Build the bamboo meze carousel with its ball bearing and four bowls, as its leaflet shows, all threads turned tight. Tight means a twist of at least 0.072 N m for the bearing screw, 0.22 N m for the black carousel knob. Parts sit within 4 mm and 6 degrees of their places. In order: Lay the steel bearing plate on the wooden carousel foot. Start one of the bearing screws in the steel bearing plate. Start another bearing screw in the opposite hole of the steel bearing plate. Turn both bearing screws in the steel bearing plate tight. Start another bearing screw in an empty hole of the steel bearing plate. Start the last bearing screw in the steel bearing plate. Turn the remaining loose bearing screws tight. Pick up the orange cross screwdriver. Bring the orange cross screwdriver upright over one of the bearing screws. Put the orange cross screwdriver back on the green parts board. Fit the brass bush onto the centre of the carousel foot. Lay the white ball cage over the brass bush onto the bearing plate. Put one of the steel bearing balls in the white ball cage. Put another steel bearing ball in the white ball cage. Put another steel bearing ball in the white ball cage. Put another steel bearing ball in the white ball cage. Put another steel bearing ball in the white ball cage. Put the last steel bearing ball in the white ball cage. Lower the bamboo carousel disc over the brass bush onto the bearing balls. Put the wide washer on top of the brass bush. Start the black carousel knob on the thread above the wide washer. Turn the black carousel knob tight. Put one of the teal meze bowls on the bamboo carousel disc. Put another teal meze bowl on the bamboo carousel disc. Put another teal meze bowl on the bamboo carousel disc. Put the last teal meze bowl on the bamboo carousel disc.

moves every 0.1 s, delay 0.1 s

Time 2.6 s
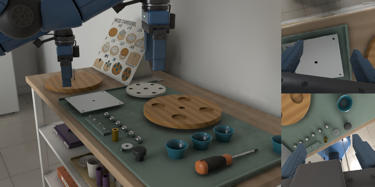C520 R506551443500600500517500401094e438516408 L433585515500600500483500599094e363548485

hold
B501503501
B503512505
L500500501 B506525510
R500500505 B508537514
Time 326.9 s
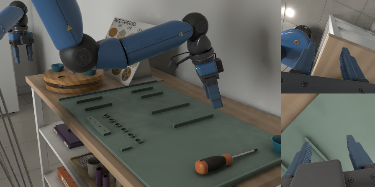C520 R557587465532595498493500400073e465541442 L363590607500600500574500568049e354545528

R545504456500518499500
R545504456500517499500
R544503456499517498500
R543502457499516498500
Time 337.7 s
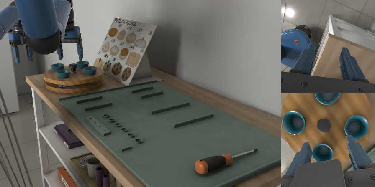C520 R427577573503596529599500488072e429534481 L363590607500600500574500568049e354545528

R510505546499508500500
R509505542499508500500
R506508531500506500500
R504512518500503500500
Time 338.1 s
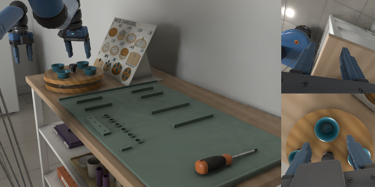C520 R432580593506597525597500476072e430518500 L363590607500600500574500568049e354545528

R502510508
hold
hold
hold
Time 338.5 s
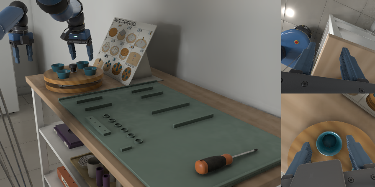C520 R432584596507597525597500474072e430514503 L363590607500600500574500568049e354545528

hold
hold
hold
R500500501
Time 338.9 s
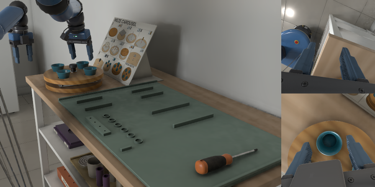C520 R432584596507597525597500474072e430514503 L363590607500600500574500568049e354545528

hold
hold
hold
R500508499
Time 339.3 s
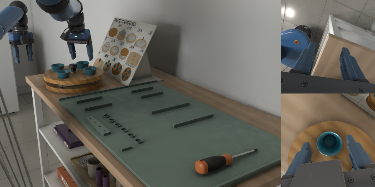C520 R432584597507597525597500474072e430514503 L363590607500600500574500568049e354545528

R500516499
R500518500
R500515500
R500509499
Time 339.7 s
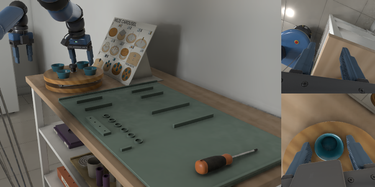C520 R432591596507597525597500474072e430511505 L363590607500600500574500568049e354545528

hold
hold
R500500499500501500476
hold
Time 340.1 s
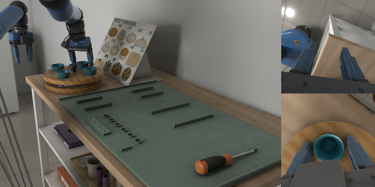C520 R432592596507597525596500474072e430510506 L363590607500600500574500568049e354545528

R500499500
hold
R500500500
hold
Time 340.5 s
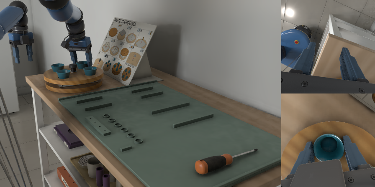C520 R432592596507597525596500473057e430510506 L363590607500600500574500568049e354545528

hold
R499500500
R498500501
R498500501
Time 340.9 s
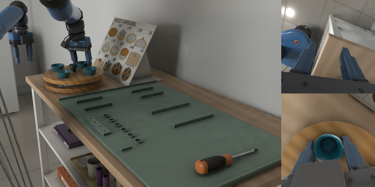C520 R432592597507597525596500473057e430509506 L363590607500600500574500568049e354545528

R498500501
hold
hold
hold
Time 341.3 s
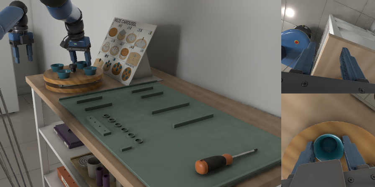C520 R431592597507597525596500473057e429509507 L363590607500600500574500568049e354545528

R500500501500500500513
hold
R500500500
hold
